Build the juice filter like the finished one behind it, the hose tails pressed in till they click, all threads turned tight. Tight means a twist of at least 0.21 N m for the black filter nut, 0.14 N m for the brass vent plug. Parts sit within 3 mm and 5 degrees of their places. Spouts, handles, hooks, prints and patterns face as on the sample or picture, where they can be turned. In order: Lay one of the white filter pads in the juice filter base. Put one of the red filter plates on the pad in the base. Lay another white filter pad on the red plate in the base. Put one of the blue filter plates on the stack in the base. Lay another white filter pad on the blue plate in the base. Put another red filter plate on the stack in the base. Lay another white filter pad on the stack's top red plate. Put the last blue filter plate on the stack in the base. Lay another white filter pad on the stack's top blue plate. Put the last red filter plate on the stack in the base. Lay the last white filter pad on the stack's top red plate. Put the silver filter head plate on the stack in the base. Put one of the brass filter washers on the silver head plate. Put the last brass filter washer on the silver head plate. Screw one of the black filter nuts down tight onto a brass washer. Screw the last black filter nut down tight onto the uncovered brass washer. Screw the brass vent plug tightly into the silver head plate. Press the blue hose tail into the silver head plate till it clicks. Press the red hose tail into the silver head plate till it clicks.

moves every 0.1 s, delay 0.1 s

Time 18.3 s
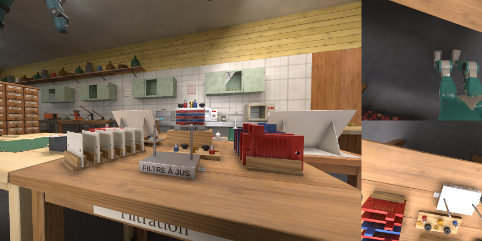C501 R531449292500600500400500502126t500425646i512574647m488574647e600416273 L429454308499600500600501499126t500575645i512426647m488426647e382426258 E501501

hold
R500497499e499503505 L500497500
R500490499501500500500e498504512 L500489499501500500500e499501507
R500482499e496500515 L500480498e498497509
R500474499501500500500e494494513 L499474498501500500500e500487505
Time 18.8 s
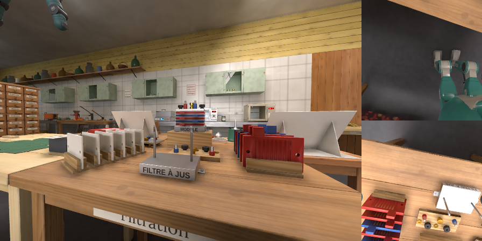C501 R531449291500600501400500501126t500425646i512574647m488574647e599419275 L429453307499600501600501499126t500575645i512426647m488426647e382428259 E501501

R500471498e492491510 L500471498e503478500
R500475498e493489506 L500474498e503477498
R500477499501500499500e495486502 L500476499501500500500e502477496
R500480499e497484498 L500479500e502478496
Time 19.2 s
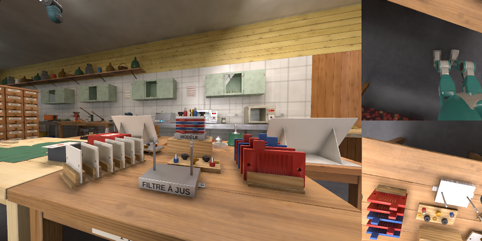C501 R531448289500600502400500501126t500425646i512574647m488574647e597426278 L429451305500600501600500499126t500575645i512426647m488426647e382431258 E501501

R500482499e499483495 L500481500e502480497
R501482500e500482492 L500482500e502481497
R500481501e499481490 L500482501e504480497
R500488503499500500500e499486492 L500488502499500500500e504484498
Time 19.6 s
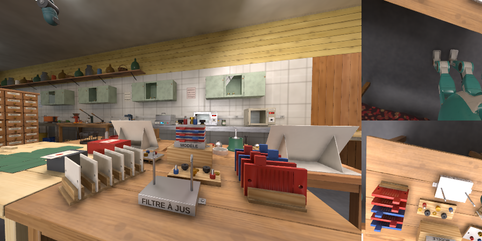C501 R531450287501600503400500501126t500425646i512574647m488574647e596430275 L429454304500600502600500498126t500575645i512426647m488426647e383434255 E501501

R500497505498500500500e500491493 L500498504498500501500e504487499
R500502505498500500500 L500503505
L500504503499500500500
hold
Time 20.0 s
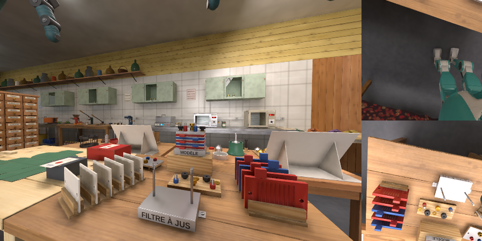C501 R531457288501600500400501501126t500425646i512574647m488574647e595433271 L428462305499600500600501498126t500575645i512426647m488426647e385436254 E501501

L500496499
hold
R499499502500501502500t500508500i500492500m500492500 L500500500501499499500t500492500i500509500m500509500
R496500508500502504500t500512500i500488500m500488500e502496496 L500502503502499498500t500488500i500512500m500512500
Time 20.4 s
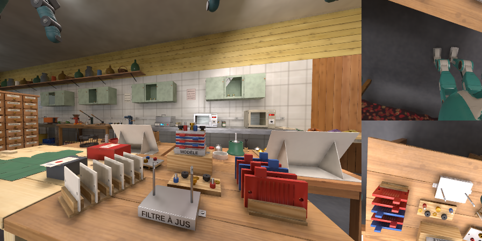C501 R531456288501600500400501501126t500425646i512574647m488574647e595433272 L429461305499600500600501498126t500575645i512426647m488426647e385436254 E501501

R492502518500503506500t500511500i500489500m500489500e503492493 L500505505503499498500t500489500i500511500m500511500
R487503527501504510500t500509499i500490499m500490499e502494495 L500505506504498497500t500491500i500511500m500511500e496499493
R484506534501505513500t500507500i500489500m500489500e500506504 L499509508504497496500t500493500i500511500m500511500e494501493
R481505540501506515500t500506500i500489500m500489500e496511509 L499510511505496494500t500494500i500511500m500511500e492503492
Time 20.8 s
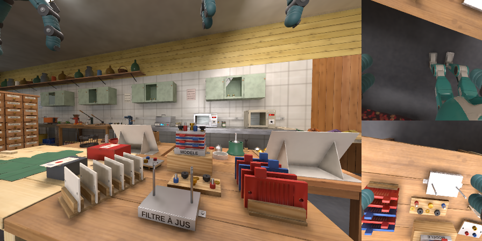C501 R526458297489599500401489506101t500440646i512558647m488558647e596431270 L429464307503600504600497501101t500561646i512442647m488442647e383436253 E501501

R480507543501506516500t500506500i500488500m500488500e495515511 L500515514506495494500t500494500i500511500m500511500
R479508543501506517500t500507500i500489500m500489500e495517512 L500516515506494494500t500494500i500511500m500511500
R480506543501506517500t500507500i500489500m500489500 L500516515505493493500t500493500i500511500m500511500
R480507543501507517500t500508500i500488500m500488500 L500518516503491493500t500492500i500511500m500511500
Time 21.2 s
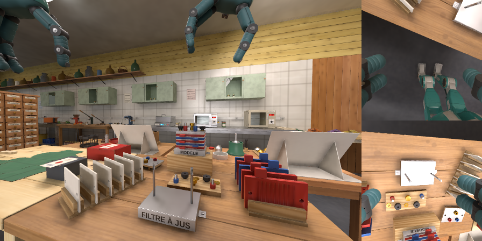C501 R518461313469595502406469514082t500446646i512546647m488546647e594438274 L429469312510599512599489507083t500554646i512454647m488454647e380439249 E501501

R480506541501507516500t500509500i500488500m500488500 L501518517501489494500t500491500i500512500m500512500
R482507537501506514500t500509500i500488500m500488500 L501519518500488494500t500491500i500512500m500512500
R486505530501504512500t500509500i500488500m500488500 L501519518499487494500t500491500i500512500m500512500
R490503521501503509500t500510500i500494500m500494500 L501519518497486495500t500491500i500513500m500513500
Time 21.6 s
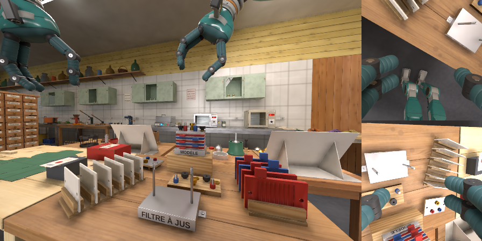C501 R508464332446584506419446523056t500458646i512531647m488531647e589445280 L429478321518597516595478524057t500543646i512469647m488469647e379442250 E501501

R494502512501502505500t500512500i500494500m500494500 L502519518496486495500t500489500i500506500m500506500
R497501505t500512500 L501519518495486495500t500488499i500506499m500506499
Rt500504499i500496499m500496499 L500519517493486496500t500487499
Rt500515495i500487496m500487496 L500520517492485496500t500496499i500504499m500504499
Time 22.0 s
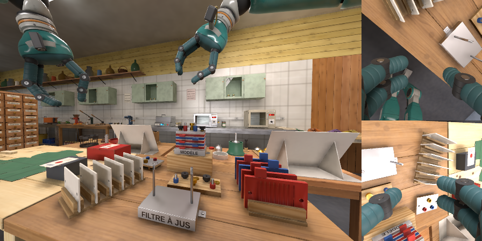C501 R506465337441580508423441524037t500469646i512524647m488524647e587449282 L430486327521597514587475542037t500532646i512478647m488478647e381445255 E501501

Rt500503499i500498499m500498499 L500520517493486496500t500486495i500513496m500513496
Rt500512497i500493498m500493498 L499520516493487497500t500495500i500500501m500500501
Rt500498502i500506502m500506502 L498520516493488498500t500489497i500506498m500506498
L497521516493488498500t500503503i500494502m500494502
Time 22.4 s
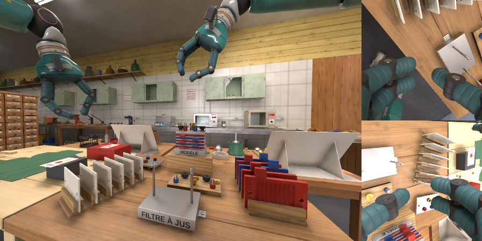C501 R506465337441580508423441524019t500480643i512517645m488517645e587449282 L429496335524597507573477564017t500519644i512485645m488485645e385448262 E501501

L496521516493489499500t500503502
L495521515494490500500
L495521515495491501500
L495520515496492502500
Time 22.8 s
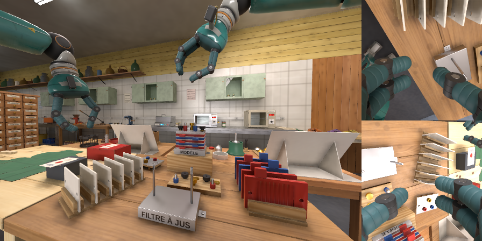C501 R506465337441580508423441524029t500477645i512522647m488522647e587449282 L428505341525597501562483577023t500521645i512481647m488481647e389453268 E501501

L494521514497494503500
L492521514498495504500
L491520514499496504500
L491520514500497505500
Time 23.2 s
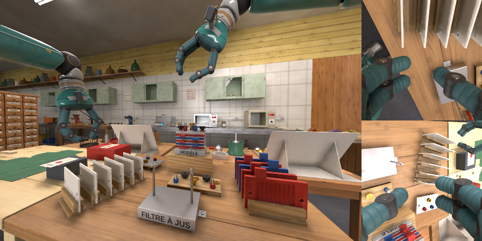C501 R506465337441581508423441524029t500476645i512522647m488522647e587449282 L425514347520598498555490583023t500521646i512480647m488480647e395457274 E501501

L491520513500498506500
L492519512500500507500
L492517511501501507500
L491517510502501507500
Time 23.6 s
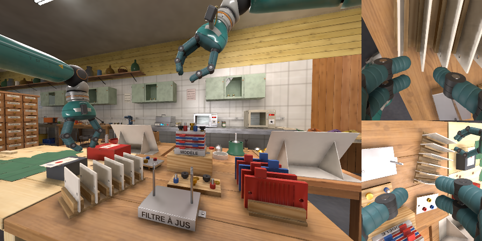C501 R506465337441581508423441524029t500476645i512522647m488522647e587448282 L421523353512599498555495584023t500521646i512480647m488480647e400461279 E501501

L492515509501501507500
L494511507501501506500
L496507505501501504500
L496506503501500503500
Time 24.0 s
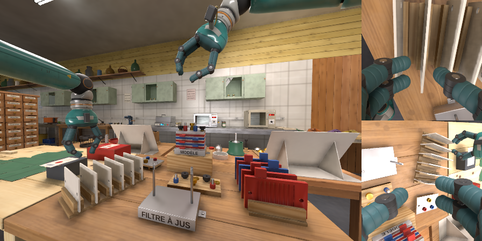C501 R506465337441580508423441524029t500476645i512522647m488522647e587449282 L417529356503600500556498583023t500521646i512480647m488480647e404464282 E501501

L498505503500500502500
L499503502500500502500
hold
hold
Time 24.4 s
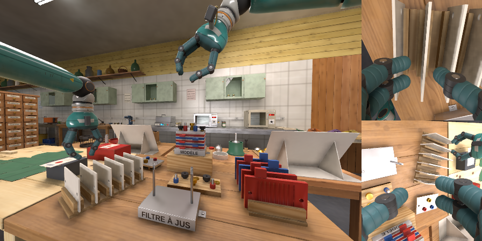C501 R506465337441580508423441524029t500476645i512522647m488522647e587448282 L416531357500600500556500583023t500521646i512480647m488480647e406465283 E501501

hold
hold
L502501500502502503500t500497499i500502499m500502499
L504503500504503507500t500486495i500510497m500510497
L506505499506503511500t500496499i500503499m500503499
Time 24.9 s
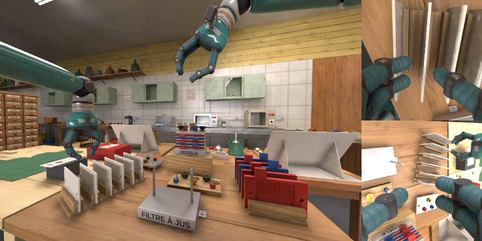C501 R506465337441580508423441524029t500476645i512522647m488522647e587449282 L417531357498600501557500582023t500521645i512480647m488480647e405464282 E501501

L507507498508502513500t500487495i500511497m500511497
L505505498508499511500t500504503i500498502m500498502
L502502499507497506500t500496499i500504499m500504499
L500501500504497503500t500507503i500495502m500495502
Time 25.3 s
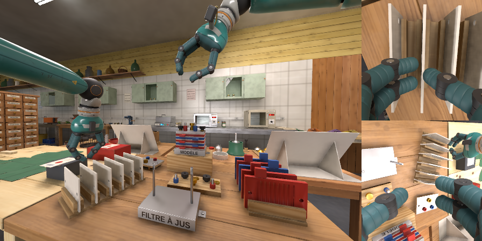C501 R506465337441580508423441524029t500476645i512522647m488522647e587449282 L419533357483598511560501580004t500510642i512488644m488488644e403461281 E501501

hold
hold
hold
R502502502497505501500 L499507501i500500501m500500501
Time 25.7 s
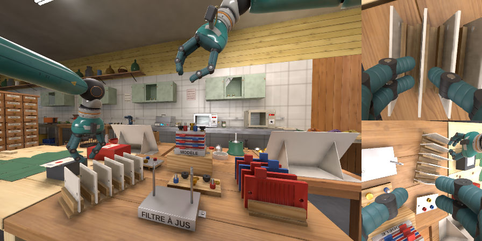C501 R506465337441580508423441524029t500476645i512522647m488522647e587449282 L419533357479597515557500582014t500516645i512485646m488485646e402460280 E501501

R505506505493511502500 L498514502t500496499i500503499m500503499
R510512511488518502500 L497519503t500501500i500501500m500501500
R513517515484524502500 L497520504500501500500t500500501
R515521517481529503500 L496519504t500501501
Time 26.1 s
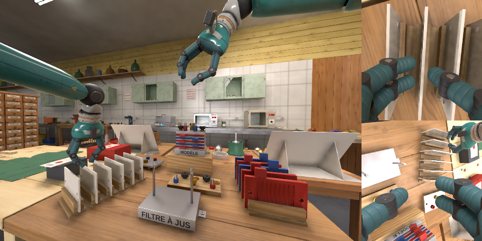C501 R507466338441580509427442536029t500476645i512522647m488522647e589450282 L418537357479597515557500582012t500515645i512485646m488485646e403463281 E501501

R516523518480532504500 L497516503t500497500i500504500m500504500
R517524518479533504500 L498509502t500495500i500505500m500505500
R518524518479533504500e505504499 Lt500495500i500505500m500505500
R519524518480533504500 Lt500495500i500505500m500505500
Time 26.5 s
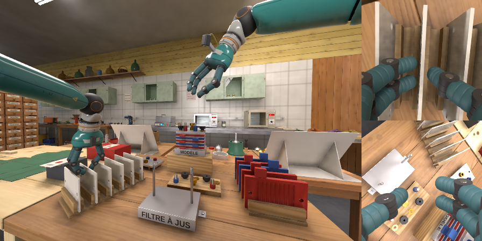C501 R514477347442581512460459582029t500476645i512522647m488522647e591453282 L417544359479597515558500582008t500514645i512488647m488488647e404467282 E501501

R519523518480533504500 Lt500495500i500505500m500505500
R519525517480534504500 Lt500495500i500505500m500505500
R519524517481534504500 L500499500t500495497i500503498m500503498
R519523516482532504500 L500493500t500487493i500509495m500510495
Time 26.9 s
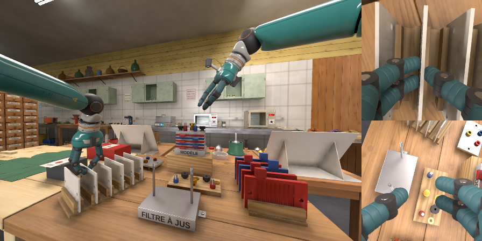C501 R522487355444581516507486599029t500476645i512522647m488522647e592456282 L417544359479597515558500582001t500510646i512492647m488492647e404467282 E501501

R517521514484528504500 L500486500t500479488i500516492m500516492
R513515510488521503500e500501500 L500476500t500479487i500517491m500517491
R509511507492514502500 L500469499t500479488
R504504504497507501500 L500460499m500517491
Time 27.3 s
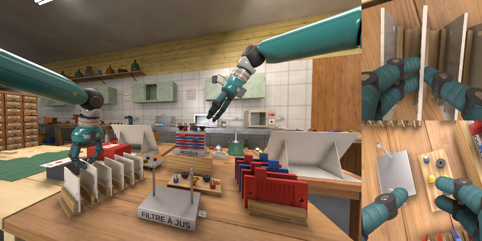C501 R530496361447583518546510588029t500476645i512522647m488522647e593459282 L417539359479597515558500582000t500508645i512493646m488493646e403464281 E501501

L500456499i500517492e501477496
L501455500
L500458500
L500469499
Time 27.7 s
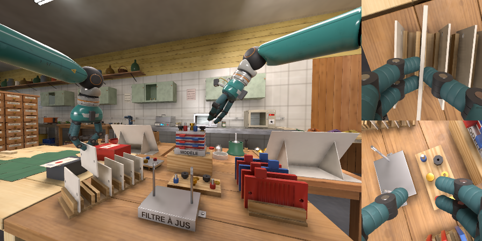C501 R531497362447583520552513585029t500476645i512522647m488522647e593459282 L417520359479597515558500582000t500508645i512493646m488493646e403455279 E501501

R500500500 L500479500
L500490500
L500497500
hold
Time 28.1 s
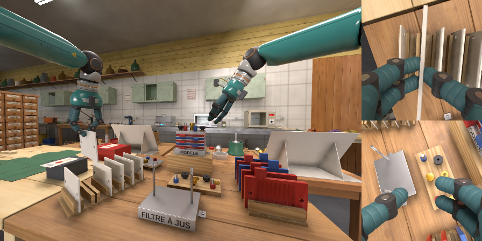C501 R531497362447583519552513585029t500476645i512522647m488522647e593459282 L417511359479597515557500582000t500508645i512493646m488493646e404451279 E501501

hold
B498499505
B491495518
B482490536
R501499497500501500500 B475485551
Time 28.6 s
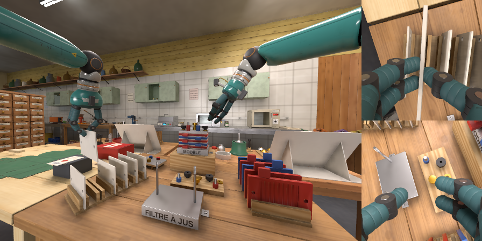C502 R531498362447583519552513585029t500476645i512522647m488522647e594458281 L417511359479597515557500582000t500508645i512493646m488493646e405451280 E501501

R501497496 B471482559
B470482560
B473484554
B480488541
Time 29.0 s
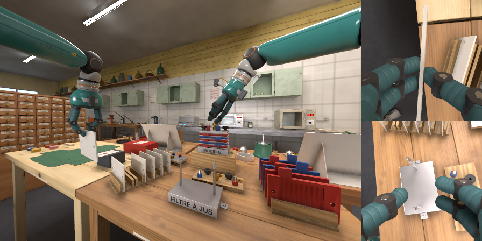C501 R531497362448583520552513584029t500476645i512522647m488522647e594459282 L417511359479597515557500582000t500508645i512493646m488493646e405451283 E501501

B489493523
hold
R500502503
hold
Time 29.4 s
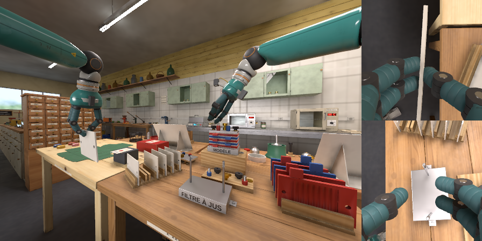C501 R531497362448583520552513584029t500476645i512522647m488522647e593459282 L417511359479597515558500582000t500508645i512493646m488493646e404451279 E501501

hold
hold
hold
hold
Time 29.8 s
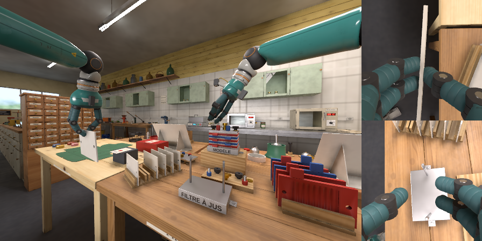C501 R531497362448583520552513584029t500476645i512522647m488522647e593459282 L417511359479597515557500582000t500508645i512493646m488493646e404451279 E501501

hold
hold
hold
L505501500501497497500
L510504500503494492500
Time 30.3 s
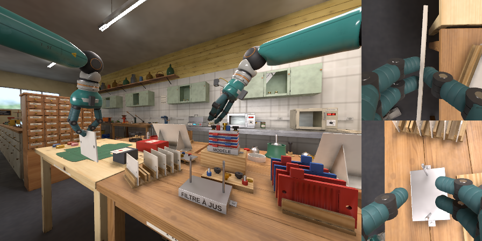C501 R531497362448583520552513584029t500476645i512522647m488522647e593459282 L417511359479597515557500582000t500508645i512493646m488493646e404451279 E501501

L518506500504490486500
L524507500505487481500
L529507500503485477500
L531507499500484474500
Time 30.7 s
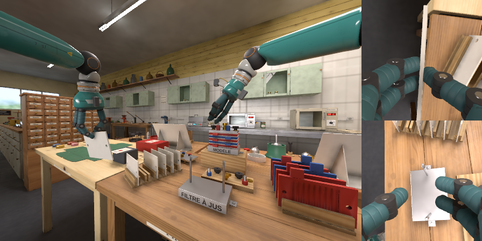C501 R531497362448583520552513584029t500476645i512522647m488522647e593459282 L424513359495598519544486589000t500508645i512493646m488493646e401453277 E501501

L531506499497484473500
L530505498495485474500
L531504497493485474500
L531503497491486474500
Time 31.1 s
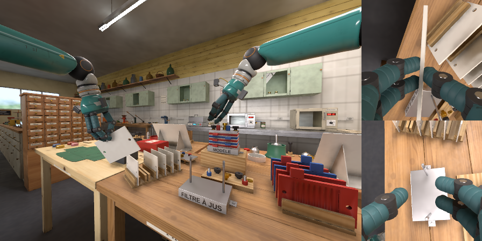C501 R531497362448583520552513584029t500476645i512522647m488522647e593459282 L438516358527594518514478596000t500508645i512493646m488493646e397459277 E501501

L531502497489487474500
L531502496488488475500
L530502496488489475500
L530501495487490475500
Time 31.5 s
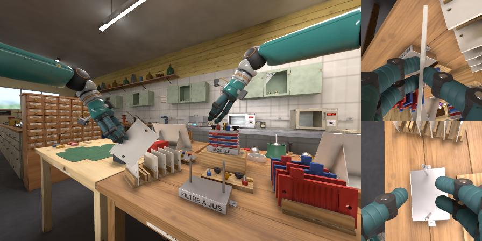C501 R531497362448583520552513584029t500476645i512522647m488522647e593459282 L453517357558581513488493599000t500508645i512493646m488493646e396467277 E501501

L530501495486490475500
L530501495485490475500
L530502495485490475500
L531502495485490475500
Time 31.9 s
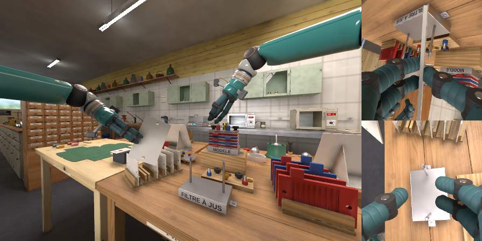C501 R531497362448583520552513584029t500476645i512522647m488522647e593459282 L466517354581557510474520595000t500508645i512493646m488493646e396477277 E501501

L531502495485489475500
L531502494485489475500
L531503494485489476500
L531503494485488476500
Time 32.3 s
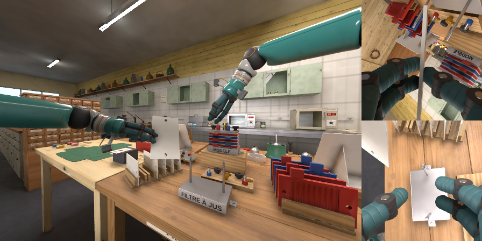C501 R531497362448583520552513584029t500476645i512522647m488522647e593459282 L480517352595527515473551582000t500508645i512493646m488493646e395490275 E501501

L531504494484487476500
L531506495484486477500
L532507496484486478500
L532508496483485479500
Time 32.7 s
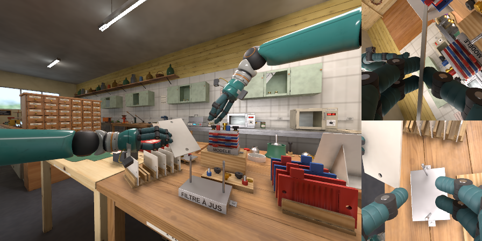C501 R531497362448583520552513584029t500476645i512522647m488522647e593459282 L493518350595499531481576562000t500508645i512493646m488493646e397506270 E501501

L532511497481484480500
L532514499479484482500
L530517503479485484500t500480489i500518491m500518491
L527520505479487486500
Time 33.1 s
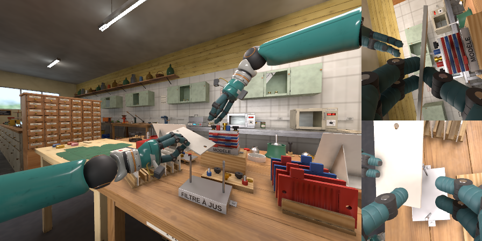C501 R531497362448583520552513584029t500476645i512522647m488522647e593459282 L505521350584485552493592539000t500508645i512493646m488493646e408527263 E501501

L520519505483492489500
L513515504488495492500
L506508503494498496500
hold
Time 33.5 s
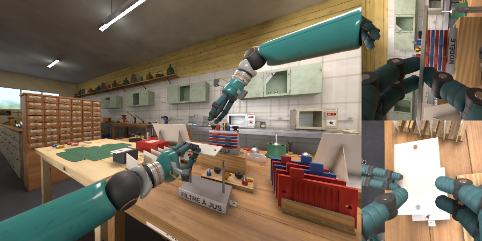C501 R531497362448583520552513584029t500476645i512522647m488522647e593459282 L515529352571487569508599510000t500508645i512493646m488493646e422539258 E501501

L500499501500500500500
L500500500
hold
hold
L505502498499500502500
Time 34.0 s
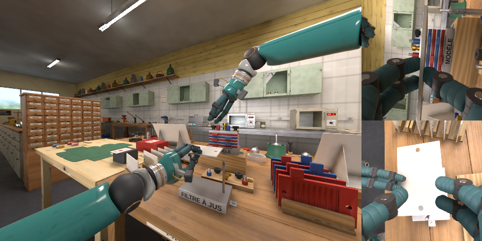C501 R531497362448583520552513584029t500476645i512522647m488522647e593459282 L516530352571488570509599508000t500508645i512493646m488493646e423540257 E501501

L511504496498500503500
L514505495497500503500
L514507495497499503500
L510508496498499503500
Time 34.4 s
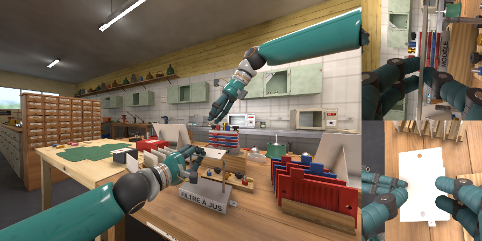C501 R531497362448583520552513584029t500476645i512522647m488522647e593459282 L519532351571492570505600506000t500508645i512493646m488493646e425539258 E501501

L504510498
L500507500
hold
L500500500
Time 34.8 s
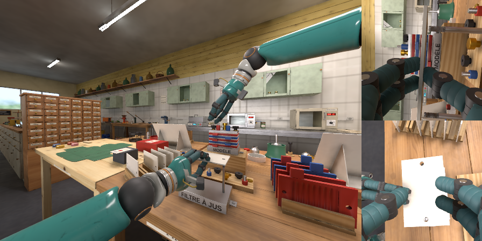C501 R531497362448583520552513584029t500476645i512522647m488522647e593459282 L522535350571495571503600504000t500508645i512493646m488493646e427541257 E501501

hold
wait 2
L501502501
L501504501499501499500
L501505500498501500500
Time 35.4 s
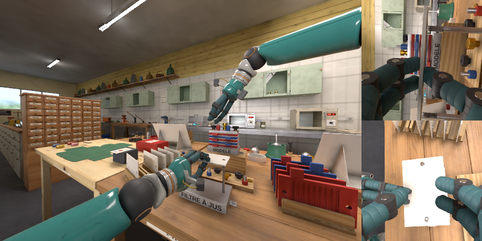C501 R531497362448583520552513584029t500476645i512522647m488522647e593459282 L522536350571495570503600504000t500508645i512493646m488493646e427541257 E501501

L500506500
L500504500
hold
L500501500
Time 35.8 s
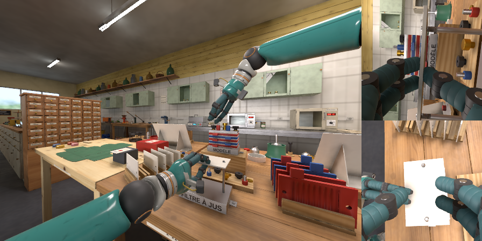C501 R531497362448583520552513584029t500476645i512522647m488522647e593459282 L522538350571496570503600502000t500508645i512493646m488493646e427540257 E501501

hold
hold
hold
R504501499503496499500i500499500m500499500 L500506500498499501500
R509502498506490497500t500506499i500495499m500495499 L500515500496499502500
